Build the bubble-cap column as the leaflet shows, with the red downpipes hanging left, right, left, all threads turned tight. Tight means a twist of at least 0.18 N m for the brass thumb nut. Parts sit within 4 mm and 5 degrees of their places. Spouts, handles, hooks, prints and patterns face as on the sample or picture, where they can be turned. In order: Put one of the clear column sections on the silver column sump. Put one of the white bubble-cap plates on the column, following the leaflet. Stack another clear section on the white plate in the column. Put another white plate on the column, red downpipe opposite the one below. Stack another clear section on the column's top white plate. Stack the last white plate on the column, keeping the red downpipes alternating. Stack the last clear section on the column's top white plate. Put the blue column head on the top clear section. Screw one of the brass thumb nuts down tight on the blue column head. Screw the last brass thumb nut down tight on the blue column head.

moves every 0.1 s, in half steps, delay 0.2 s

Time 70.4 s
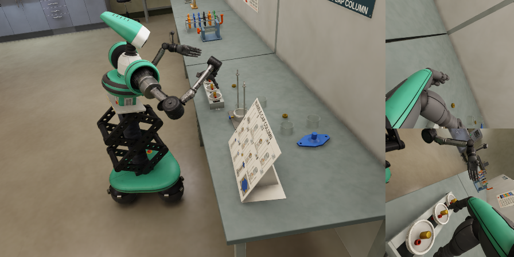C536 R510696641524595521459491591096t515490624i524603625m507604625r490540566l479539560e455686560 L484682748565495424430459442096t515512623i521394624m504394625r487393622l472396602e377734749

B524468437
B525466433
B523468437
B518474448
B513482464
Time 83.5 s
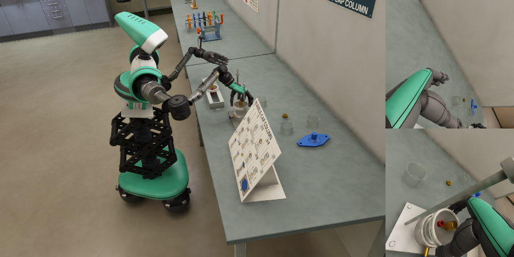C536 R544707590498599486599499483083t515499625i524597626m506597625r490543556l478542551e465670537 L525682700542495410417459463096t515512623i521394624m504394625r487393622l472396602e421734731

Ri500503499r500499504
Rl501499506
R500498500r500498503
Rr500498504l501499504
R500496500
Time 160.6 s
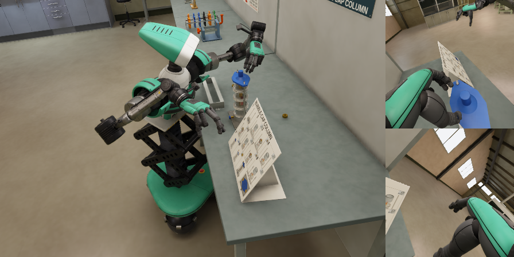C536 R497647452525585453566450444096t515490623i524603625m506603625r490540566l478539559e396662491 L555655593465592482483512598054t515488624i524419625m507418625r490460566l479461560e552670686

L553522499508460490500
L551530498510460489500
L549542496510462491500e494498510
L548556493511462493500e494500510
L551574492511462493500e495504505
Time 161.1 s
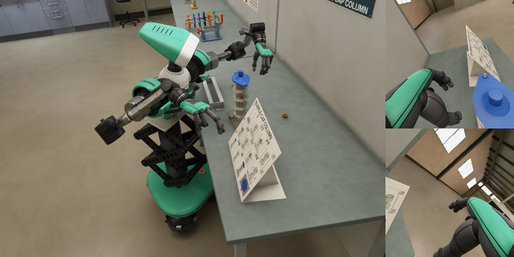C536 R497647452525585453566450444096t515490623i524603625m506603625r490540566l478539559e396662491 L569661592480596480452508587054t515488624i524419625m507418625r490460566l479461560e550669689

L554586493513462493500e497512505
L556592495513462493500e499514502
L558594494513462493500
L558592492513462493500
L558594492513462493500
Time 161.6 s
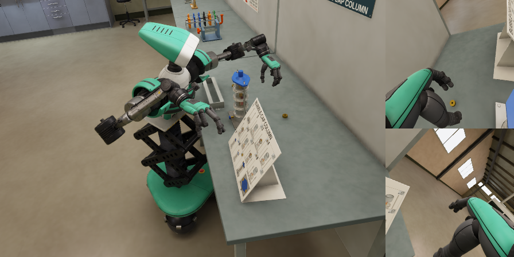C536 R497647452525585453566450444096t515490623i524603625m506603625r490540566l478539559e396662491 L583681591491598485426503567054t515488624i524419625m507418625r490460566l479461560e550671689

L556596493513462495500
L555596489513462495500
L551594488511464495500
L544588485511466495500
L533570490510474498500
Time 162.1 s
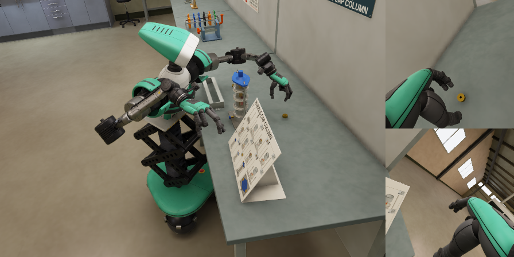C536 R497647452525585453566450444096t515490623i524603625m506603625r490540566l478539559e396662491 L598704589499600494408501540054t515488624i524419625m507418625r490460566l479461560e554678681

L520546491508482498500
L509522496
hold
hold
hold
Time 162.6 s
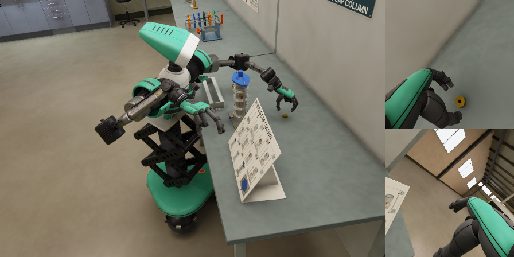C536 R497647452525585453566450444096t515490623i524603625m506603625r490540566l478539559e396662491 L604717587501600500403501524054t515488624i524419625m507418625r490460566l479461560e556682675

L500514502t500495500i500504500m499505500e499496504
L500528502500498500500
L499540502t500499500i500501500m499500500
L498542500t500491499i499505499m500503499r500499499l500500499
L498536500t500499500i500501500m500501500r500499500l501500500
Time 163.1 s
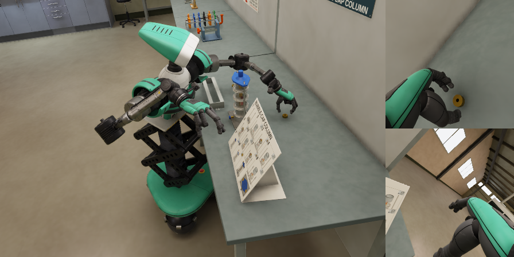C536 R497647452525585453566450444096t515490623i524603625m506603625r490540566l478539559e396662491 L604722587501600500403501523047t515484624i524422625m506422625r490460566l479461560e556683675

L500526500t500493500i499504500m500504500r500500499l500500499
Lt500503501i500499501m500500501r500500501l500500501
L500504500t500502500i500499500
Lt500504500
hold
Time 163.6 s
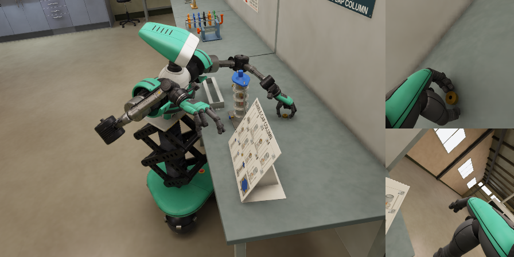C536 R497647452525585453566450444096t515490623i524603625m506603625r490540566l478539559e396662491 L604728587501600500403501523043t515482624i524424625m506424625r490460566l479461560e555685675

Ll500500499
Lt500494500i500506500m500506500
Lt500488500i500511500m500511500
Li500511500m500512500
Lt500495499i500501499m500502499r500500499
Lt501491498i500504499m500503498r500500497l501499498
Lt501488497i499505499m500504498
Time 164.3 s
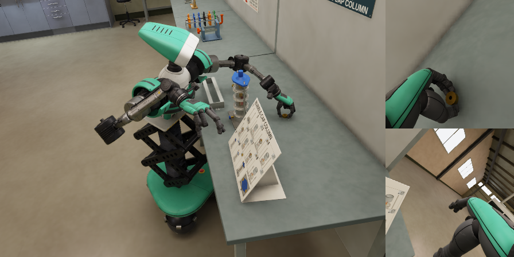C536 R497647452525585453566450444096t515490623i524603625m506603625r490540566l478539559e396662491 L604728587501600500403501523025t515474625i524434625m506434625r490460566l478461559e555685675

L500494500r500500497l501499497
L502482501r500500497
L509464504m500505499r500500497l500500498
L521448509500496500500i500506499r500500497l500500498
L537432516500494500500r500500497l500500498
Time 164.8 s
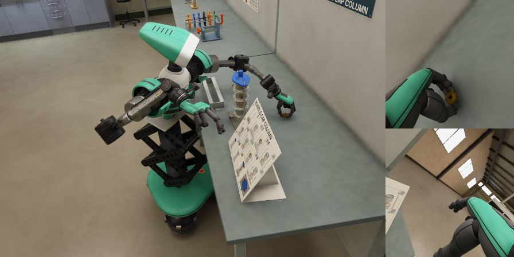C536 R497647452525585453566450444096t515490623i524603625m506603625r490540566l478539559e396662491 L605725587501600500403501523022t515471624i523434625m506434625r490460562l479460556e555684675

L550418521500490498500
L560410527500486498500r500499497l500499498
L565408530500482498500e512466481
L565412531500480500500
L561418532500476500500r500499499l500499498
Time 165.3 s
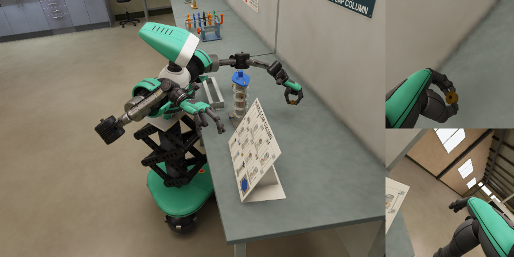C536 R497647452525585453566450444096t515490623i524603625m506603625r490540566l478539559e396662491 L617705593501600499401501513022t515471624i524435626m506435625r490459558l479459553e557678672

L550432529500480500500
L536450520500486500500
L522472513r499499499
L510488506
hold
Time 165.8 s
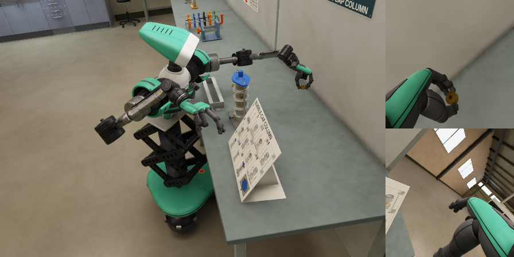C536 R497647452525585453566450444096t515490623i524603625m506603625r490540566l478539559e396662491 L628690599500600499400500499022t515471624i524435626m506435625r490458556l478458551e560672667

hold
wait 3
B498496503
B494488510
B490479517
B486470524
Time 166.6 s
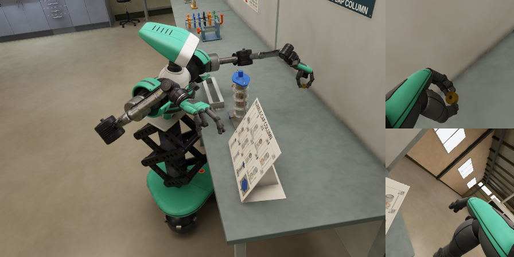C536 R498647452525585453567450445096t515490623i524603625m506603625r490540566l478539559e396662490 L629691600500600499400500499022t515471624i524435626m506435625r490457556l478458551e557672667

B483463529
B480456535
B479452538
B478449540
B477449541
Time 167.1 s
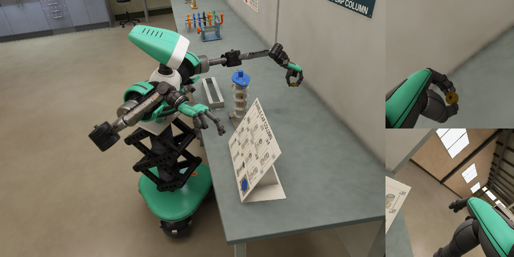C536 R497647448529585456571450451096t515490623i524603625m506603625r490540566l478539559e392662474 L613690608501600499401500489022t515471624i524435626m506435625r490457556l478458551e534672668

B477449541
B478452539
B480456536
B483462531
B486468526
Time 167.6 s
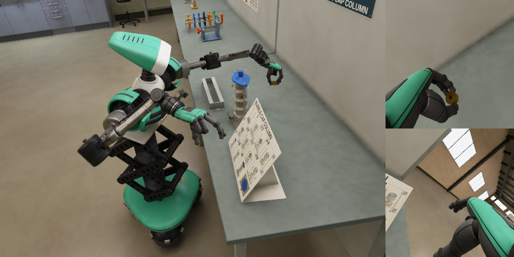C536 R496647442536585460578450462096t515490623i524603625m506603625r490540566l478539559e389662454 L589690616501600500403501475022t515471624i524435626m506435625r490457556l478458551e503672665

B489476519
B493485512
B497494505
hold
hold
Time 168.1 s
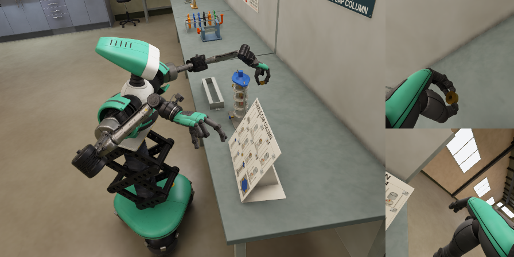C536 R496647438538585463580450467096t515490623i524603625m506603625r490540566l478539559e389662445 L576690619501600500405501468022t515471624i524435626m506435625r490457556l478458551e490672662

Lt501491498i498506498
hold
hold
hold
hold
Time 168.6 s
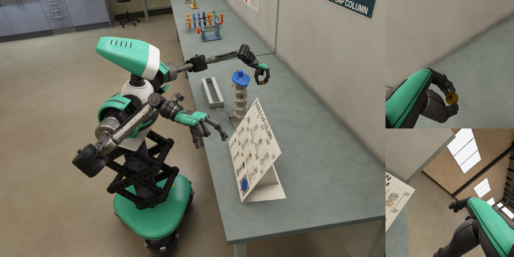C536 R497647439538585463580450468096t515490623i524603625m506603625r490540566l478539559e389662445 L577690619501600500405501468022t515472624i523435625m506435625r490457556l478458551e490672662

R500498502 L500498500
R498492500 L498490500
R496480500e498486502 L498478500e498494494
R496468502500500498500e496472502 L498468502500500498500e495486490
R496458504e494460504 L498458500e493474487
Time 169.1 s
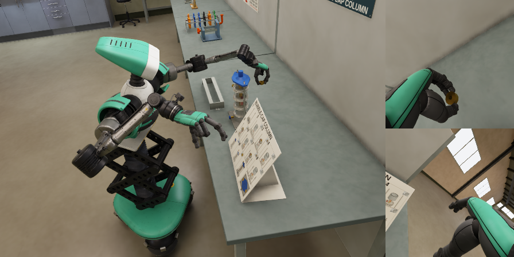C536 R497646439538585463580450468096t515490623i524603625m506603625r490540566l478539559e389661445 L576689619501600500405501468022t515472624i523435625m506435625r490457556l478458551e490672662

R496456502e498458504 L496452502e493468485
R496448500e502458502 L498448500e495464484
R500450498e502458502 L500450500e493462485
R500456500e498458504 L500458500e493462487
R500460500e498458504 L500460500e491462489
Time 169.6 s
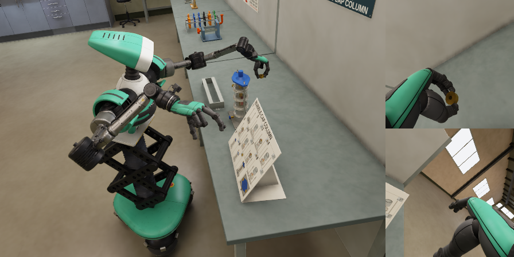C536 R496634439539584463580449468096t515490623i524603625m506603625r490540566l478539559e389650446 L576677620502600499405501468022t515472624i523435625m506435625r490457556l478458551e489664658

R500458502e498458504 L500456500500500498500e491460489
R500456500e498456504 L500454500e491456489
R500458500e496456504 L500458500e491456489
R500456500e496456504 L498458500e491456489
R500456500e498456504 L498456500e491454489
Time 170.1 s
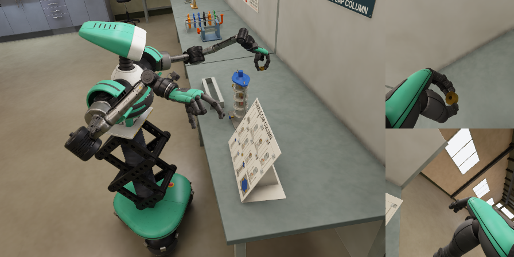C536 R496623439539584463580449468096t515490623i524603625m506603625r490540566l478539559e389639447 L576666620502600499405502468022t515472624i523435625m506435625r490457556l478458551e487653655

R500452500e498454504 L500452500e493452487
R500454500e500454504 L500452500e493452487
R500452500e500454504 L500452500e493452487
R500452500e500454504 L500452500e493452487
R500454500e500454504 L500454500e493452487
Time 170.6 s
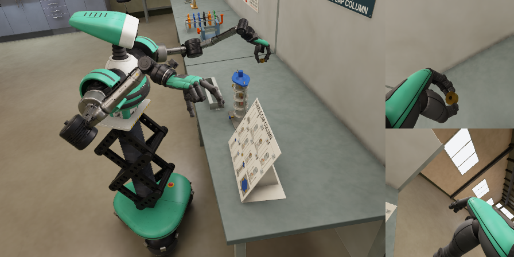C536 R496612439539584463580449468096t515490623i524603625m506603625r490540566l478539559e389628447 L576655619502600499405502468022t515472624i523435625m506435625r490457556l478458551e485641652

R500452500e502456504 L500452500500500500500e495450488
R502454500e502456504 L500454500e495452488
R502452500e504456504 L500452500e495452488
R502454500e502456504 L500454500e495452488
R500452500e504456502 L500452500e495452488
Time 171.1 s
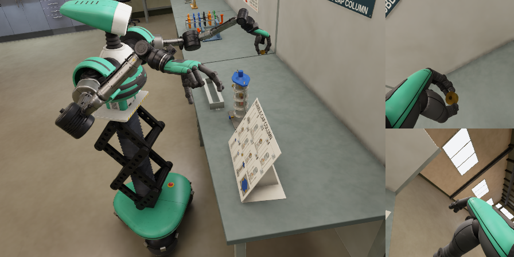C536 R497600439539584463580449468096t515490623i524603625m506603625r490540566l478539559e389616448 L576643619502600499405501468022t515472624i523435625m506435625r490457556l478458551e483629649

R500454500e502458502 L500454500e497452488
R500454500e504458502 L500454500e497452488
R500456500e504458502 L502456500e497456488
R502462500e502462502 L500464500500500500500e497460488
R502474500e500470502 L500474500e497470490
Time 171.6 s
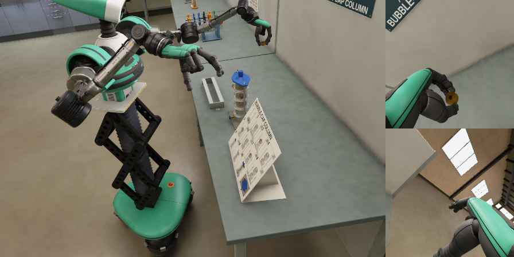C536 R497588439539584463580449468096t515490623i524603625m506603625r490540566l478539559e390606449 L576631620501600499405501468022t515472624i523435625m506435625r490457556l478458551e482617646

R500482500 L500482500e499482494
Le501498492
hold
hold
hold
